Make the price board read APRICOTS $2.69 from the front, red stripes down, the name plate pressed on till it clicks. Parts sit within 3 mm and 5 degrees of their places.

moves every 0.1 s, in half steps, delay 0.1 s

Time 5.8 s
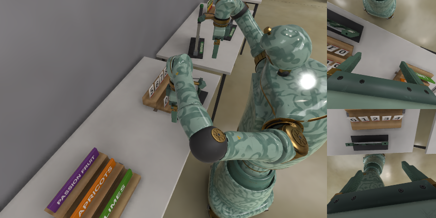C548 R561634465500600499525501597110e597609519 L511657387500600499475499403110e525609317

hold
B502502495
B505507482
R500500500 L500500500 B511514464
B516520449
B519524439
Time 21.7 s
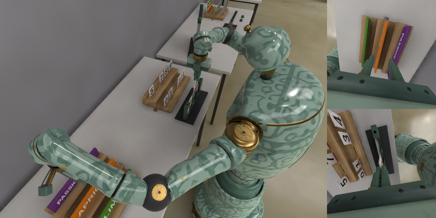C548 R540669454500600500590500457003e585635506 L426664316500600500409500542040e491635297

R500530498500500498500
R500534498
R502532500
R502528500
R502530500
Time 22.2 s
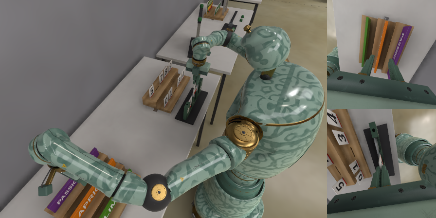C548 R540676453501600500590499457003e585639506 L426665316500600500409500542040e491635297

R502542500
R500552500
R500554500e506544501
R502550500
R502530500
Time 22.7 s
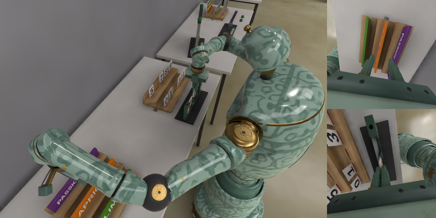C548 R540688453501600500590499457003e586648506 L426664316500600500409500542040e491635297

hold
hold
hold
R502502500500500500511
hold
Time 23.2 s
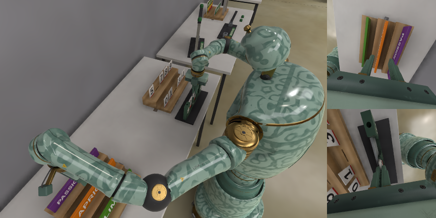C548 R540692454501600500590499457005e586650506 L426664316500600500409500542040e491635297

hold
hold
R500492500
R500470500
R499448504500500500512
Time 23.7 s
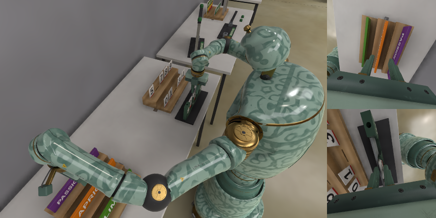C548 R540691454501600500590499457014e586650507 L426664316500600500409500542040e491635297

R487438527
R474442556
R463462579
R455482592
R452492597
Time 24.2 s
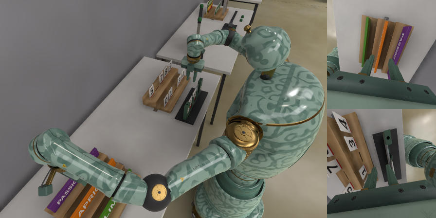C548 R534678466501600500590499456026e589639509 L426664316500600500409500542040e491635297

R452494599
R452496599502498502500e498490498
R452496597
R452496597
R452496599
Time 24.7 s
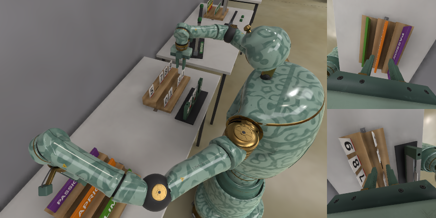C548 R519676495501600499590499457026e589634508 L426664316500600500409500542040e491635297

R452496599
R454496595
R460498577
R470498557
R485498529502498502500
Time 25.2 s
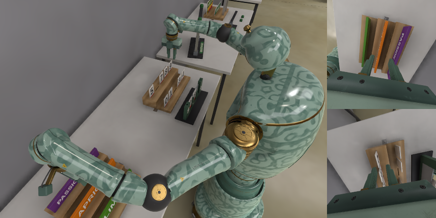C548 R509675518500600499590499457026e578630501 L426665316500600500409500542040e491635297

R496500509
hold
R500500500500500500500
hold
hold
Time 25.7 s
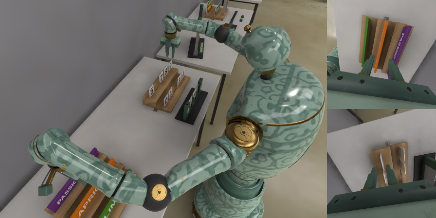C548 R508675519500600499591500458026e577630500 L426665316500600500409500542040e491635297

R502516498
R502532498
R502542500500500502500
R502542500
R502536498
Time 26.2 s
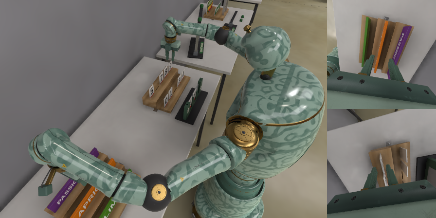C548 R508682519499600500591501458026e578634501 L426665316500600500409500542040e491635297

R502528498
R500516500
hold
hold
R502498500500500500474
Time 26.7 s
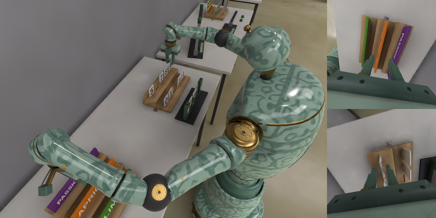C548 R508687519499600500591501458026e579637502 L426664317500600500409500542040e491635297

hold
hold
hold
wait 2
R502476500
R502450500
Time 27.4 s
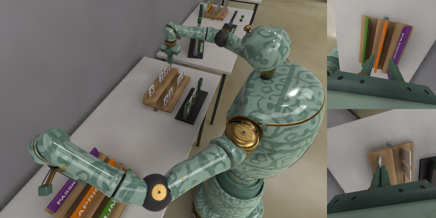C548 R508686519499600500591501458003e579636502 L426665317500600500409500542040e491635297

R504422497 L502498500
R508408490e501454494
R524414467
R543436440
R560468423
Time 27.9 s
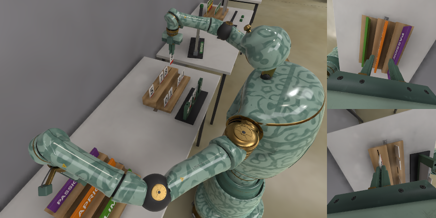C548 R511667514499600500591501458003e581627502 L426665317501600500409500542040e491635297

R568494413500502498500
R570508409
R569512407
R569512407e532528518
R571512406
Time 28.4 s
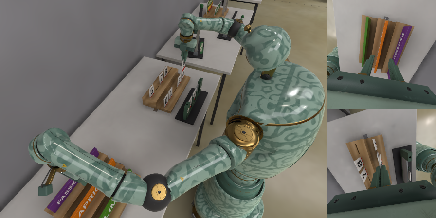C548 R530666488499600501590501457003e597630511 L426664317501600500409500542040e491635297

R569512407498502498500
R566510410
R556508424
R542506445
R523506471
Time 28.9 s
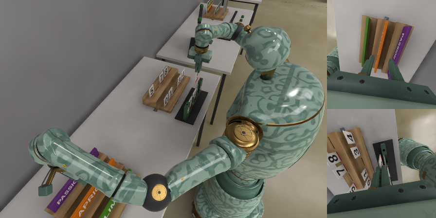C548 R545668469500600501590501457003e598634512 L426664316500600500409500542040e491635297

R508502488
R502500498
hold
R502502500
R500514498
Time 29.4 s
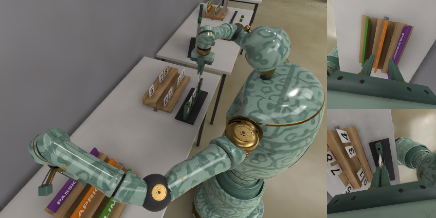C548 R547669466500600500590500457003e598635512 L426664317500600500409500542040e491635297

R499528496
R500532498
R502530500498500500500
R502530500
R502532500
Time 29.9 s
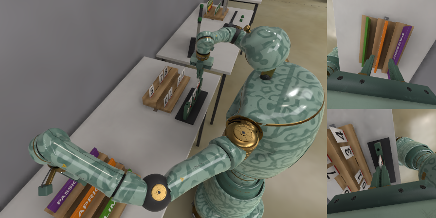C548 R546676466500600499590499456003e598639513 L426664317500600500409500542040e491635297

R502542500
R502558500e504542499
R500558500
R500548500
R502528498
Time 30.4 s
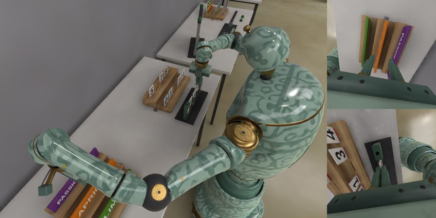C548 R546690466501600500590499456003e600648513 L426664317500600500409500542040e491635297

hold
hold
hold
R502500500500500500511
hold
hold
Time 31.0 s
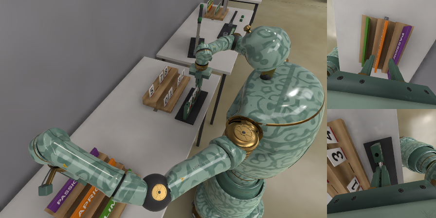C548 R546692466500600500590500456008e600649513 L426664317500600500409500542040e491635297

hold
R500484500
R500460500
R502432500
R502408502
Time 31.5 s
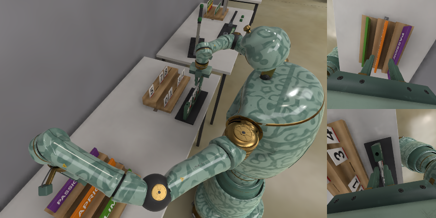C548 R546686466500600500590500456014e600644513 L426664317500600500409500542040e491635297

R508408521500500500526 L502510502
R520428551 L506528509
R530454578 L511550514498500500500
R535476595502500498500 L514570518496498501500
R538490600 L511582516
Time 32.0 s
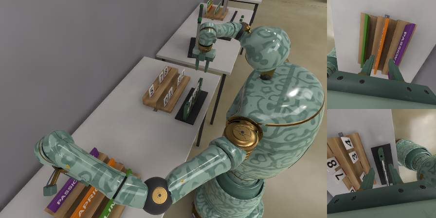C548 R550668476500600499590500456040e608634515 L427671318500600499409501542040e492638295

R537492603502500500500 L508588511500500498500
R537492603 L505584505
R536492601 L502574502500500500500
R534494589 L502560500
R528496572 L502546498
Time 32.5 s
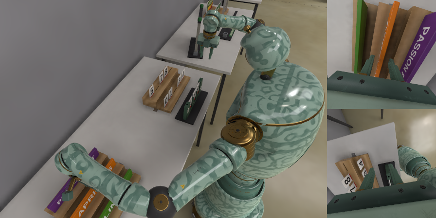C548 R560665503500600499590500456040e628631517 L429693321501600498409502542040e494645292

R517498546 L502530498
R508500521 L500514498
L500502500
hold
L502498500500500500460
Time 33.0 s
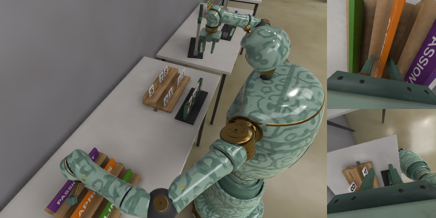C548 R564665513500600499590500456040e633631516 L429700321501600498409502542040e495647292

hold
R500498498
hold
hold
hold
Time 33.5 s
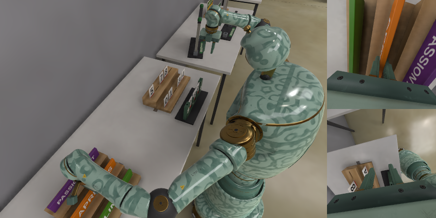C548 R564665513500600500590500456040e633631516 L430700321501600498409502542011e495647292

hold
hold
hold
L500500498
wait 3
L502476500
L502450500
L503422504
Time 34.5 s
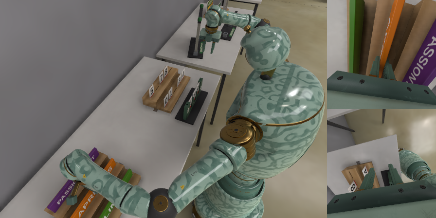C548 R564665513500600500590500456040e633631516 L430699320501600498409502542011e495646292

L510410510
L529418535
L550440559
L566466577
L574488585
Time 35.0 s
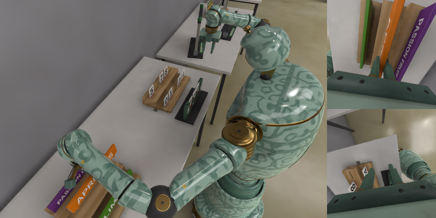C548 R564665513500600500590500456040e633631516 L437678330500600498409501542011e495641291

L577500589
L577502589
L577502589
L577502589
L579500588502502498500
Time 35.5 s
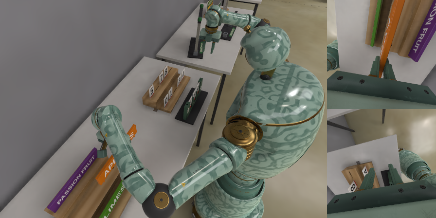C548 R564665513500600500590500456040e633631516 L454678351499600498409500542011e493641293

L579500588
L577502589
L577500589
L577500589
L577500589
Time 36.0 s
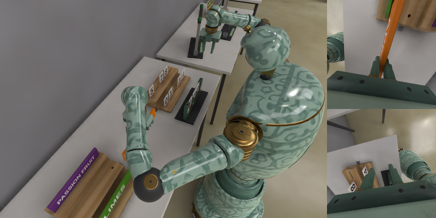C548 R564665513500600500590500456040e633631516 L476678377500600499409500542011e485639310

L576500587
L576500587
L577500589e483496599
L577502589
L576502587
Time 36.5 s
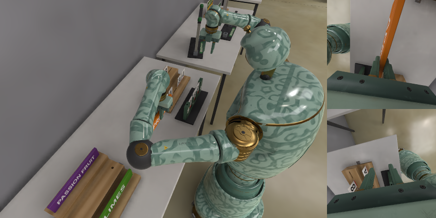C548 R564665513500600500590500456040e633630516 L495678400500600499409500542011e479636335

L576500587
L577500589
L577500589502502500500
L577500589e529498606
Re498508500 L575498589e537500605
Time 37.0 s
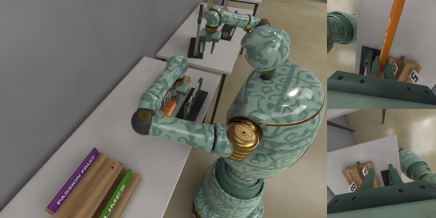C548 R564665513500600500590500456040e633631516 L513678421500600499410500543011e482632357

L574500587e544498599
L574500585e552498596
L563500571
L547500552
L524500528
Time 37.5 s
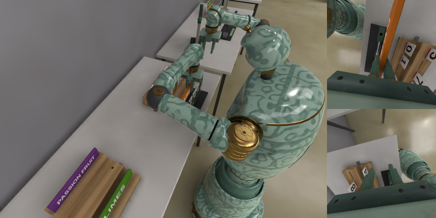C548 R564665513500600500590500456040e633631516 L533678445499600499410500543011e495631385

hold
hold
hold
L512500508
L523504516
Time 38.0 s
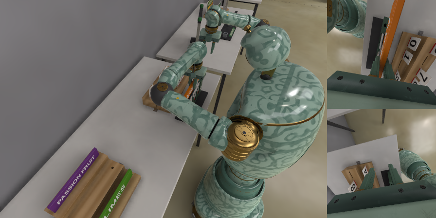C548 R564665513500600500590500456040e632631516 L534679447500600500410500543011e496631386

L524508518
L514512511
L507514505
L502516500
L502520500
